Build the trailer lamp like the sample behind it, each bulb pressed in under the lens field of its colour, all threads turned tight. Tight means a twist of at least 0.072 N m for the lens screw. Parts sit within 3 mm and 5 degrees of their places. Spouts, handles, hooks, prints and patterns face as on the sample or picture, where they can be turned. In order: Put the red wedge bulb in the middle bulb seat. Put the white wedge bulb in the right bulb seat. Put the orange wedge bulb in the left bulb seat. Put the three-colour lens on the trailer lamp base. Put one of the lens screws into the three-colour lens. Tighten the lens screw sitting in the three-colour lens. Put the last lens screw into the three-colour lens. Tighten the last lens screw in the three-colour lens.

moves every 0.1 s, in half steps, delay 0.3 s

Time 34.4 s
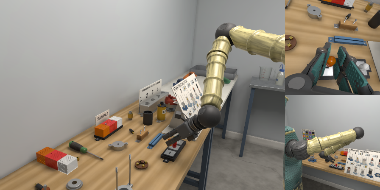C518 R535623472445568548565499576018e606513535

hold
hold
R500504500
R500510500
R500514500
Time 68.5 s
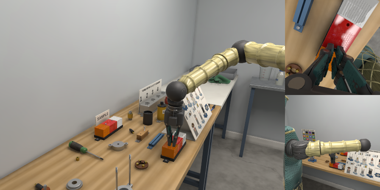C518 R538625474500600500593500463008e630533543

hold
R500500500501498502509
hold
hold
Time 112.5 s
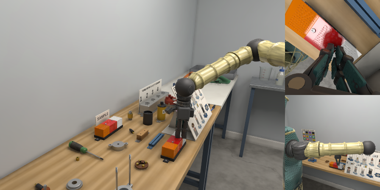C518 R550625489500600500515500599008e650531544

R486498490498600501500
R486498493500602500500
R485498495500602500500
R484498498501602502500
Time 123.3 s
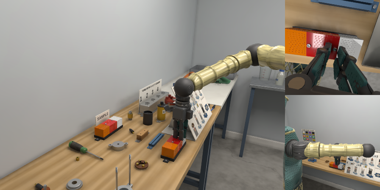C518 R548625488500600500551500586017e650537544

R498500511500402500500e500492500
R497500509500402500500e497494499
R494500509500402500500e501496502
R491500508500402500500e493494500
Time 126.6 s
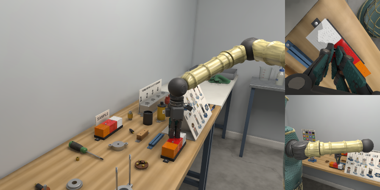C518 R542625490500600500498500400008e642530544

R509500506500604500500
R510500505500604500500
R511500502500602500500
R512502500499602498500
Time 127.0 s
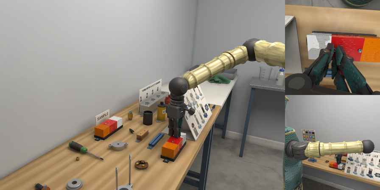C518 R543625492500600500427500431008e645531544

R512502497499604498500
R511502495500604500500
R510502493500602500500
R509502492499600498500
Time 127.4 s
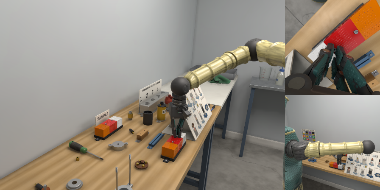C518 R545625493500600500400500501008e648530544

R508502490499598498500
R507502488500598500500
R504502488500598500500
R503502486500600500500
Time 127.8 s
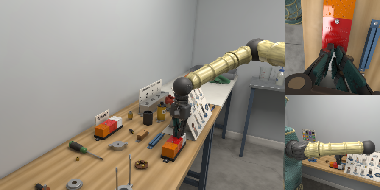C518 R548625492500600500428500570008e649531544

R500502486500600500500
R497502485497598499500
R496502486497598499500
R494502487500598500500
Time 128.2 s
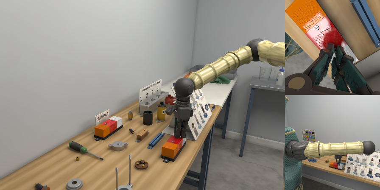C518 R549625490500600500495500600008e650531544

R491502489500598500500
R489502490500598500500
R487502492500600500500
R487502494500602500500
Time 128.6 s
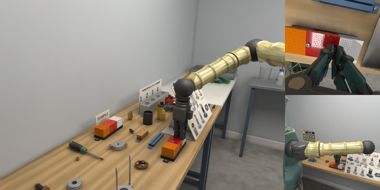C518 R548625487500600500563500578008e648531544

R486502497500604500500
R487502499500604500500
R487502502501602502500
R488502503501602502500
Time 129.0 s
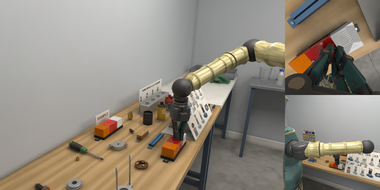C518 R546625486501600500599499513008e645531544

R489502505500594500500e519578497
R494502502500556500500e522578497
hold
R499502498500510500500
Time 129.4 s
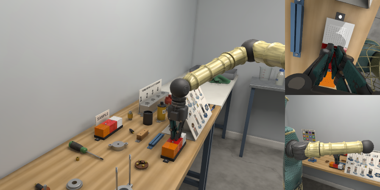C518 R543625487500600500581500442008e643532544

hold
hold
R499502498500498500509
hold
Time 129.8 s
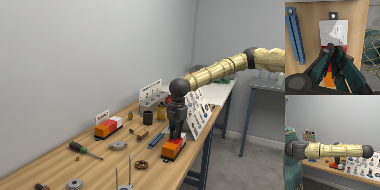C518 R543625487500600500569500428008e646541544

hold
R499504498
R501504497500490500500
R504502495498452501500
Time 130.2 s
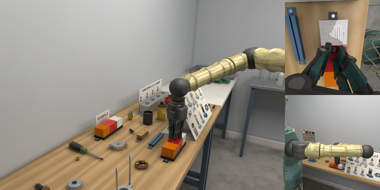C518 R543625487500600500569500428017e646541544

R509502492500414500500e506496501
R510502493500398500500e506494501
R512500497500396500500e510496501
R512500500500396500500
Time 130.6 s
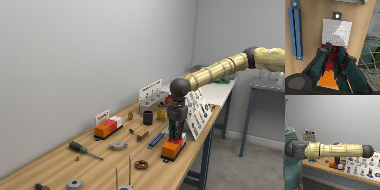C518 R543625487500600500584500446017e646541544

R513500501500396500500
R510500505500396500500
R510500505500398500500e512496500
R509500506500402500500e512500500
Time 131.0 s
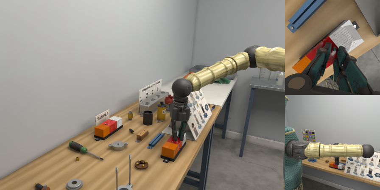C518 R546625486500600500598500521017e647539544

R507500507500402500500e510494501
R505500508500402500500e507494500
R504500509500402500500
R500500512500402500500
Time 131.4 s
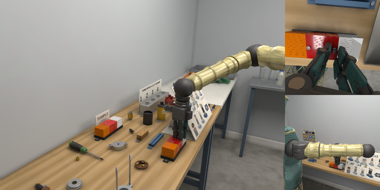C518 R548625488500600500557500582017e650538544

R498500511500402500500
R497500509500402500500e500494500
R495500510500400500500e500498500
R492500510500400500500e498494501
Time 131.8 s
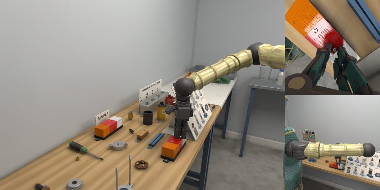C518 R549625490500600500487500599017e651536544

R490500507500402500500e490496499
R489500505500402500500e487496499
R489500502500400500500e487496499
R488500500500398500500e488494500
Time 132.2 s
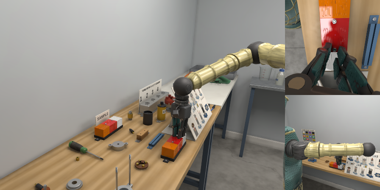C518 R548625492500600500423500564017e651534544

R487500499500396500500e486496500
R488500496500396500500
R487500494500398500500
R490500492500398500500
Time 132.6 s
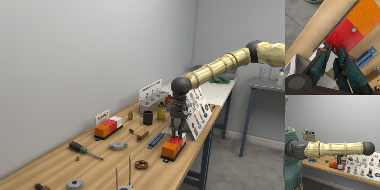C518 R545625493500600500400500494017e649533544

R492500491500396500500e484496498
R492502488500394500500e488498500
R496502486500394500500e491496501
R500504486500392500500e490496499
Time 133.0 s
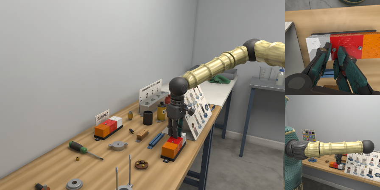C518 R543625492500600500433500426017e645531544

R500504486500398500500e491496501
R499504491500434500500
R498504497500474500500
hold
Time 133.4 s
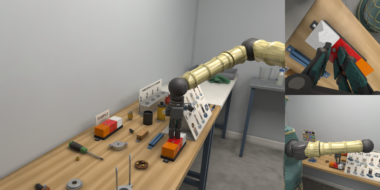C518 R542625489500600500507500400017e643530544

R500504500
R500504500500500500491
hold
R500504500500502500495
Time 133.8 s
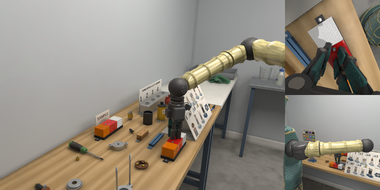C518 R542625488500600500527500404017e642530544

hold
R500504500500506500500
R499504503500542500500
R500504507500584500500
